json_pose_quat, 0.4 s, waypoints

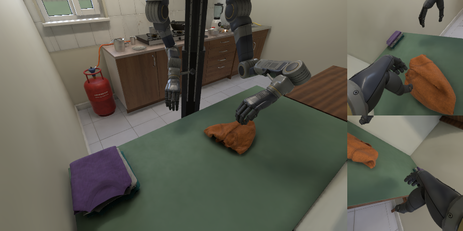R 396 -81 885, 32 2 -95, 95 4 32, 78, tips 15 1 125, 21 94 126, 4 94 125, -12 94 122, -27 95 107. L 535 226 929, 4 -12 -99, -32 94 -13, 45, tips 15 -17 124, 21 -77 126, 4 -77 125, -13 -77 122, -28 -79 109. Base. Camera 1085 -16 1354, -79 -9 -61, -10 99 -2
{"right": {"position": [0.396, -0.081, 0.885], "rotation": [0.110, 0.683, 0.712, 0.120], "gripper": 0.078, "thumb": [0.015, 0.001, 0.125], "index": [0.021, 0.094, 0.126], "middle": [0.004, 0.094, 0.125], "ring": [-0.012, 0.094, 0.122], "little": [-0.027, 0.095, 0.107]}, "left": {"position": [0.535, 0.226, 0.929], "rotation": [0.009, -0.162, 0.985, -0.063], "gripper": 0.045, "thumb": [0.015, -0.017, 0.124], "index": [0.021, -0.077, 0.126], "middle": [0.004, -0.077, 0.125], "ring": [-0.013, -0.077, 0.122], "little": [-0.028, -0.079, 0.109]}, "base": [0.000, 0.000, 0.000]}

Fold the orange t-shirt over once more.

{"right": {"position": [0.417, -0.061, 0.897], "rotation": [0.098, 0.710, 0.689, 0.105], "gripper": 0.070, "thumb": [0.015, 0.006, 0.125], "index": [0.021, 0.092, 0.126], "middle": [0.004, 0.090, 0.125], "ring": [-0.012, 0.089, 0.122], "little": [-0.027, 0.091, 0.108]}, "left": {"position": [0.550, 0.228, 0.933], "rotation": [0.008, -0.166, 0.984, -0.059], "middle": [0.004, -0.076, 0.125]}}
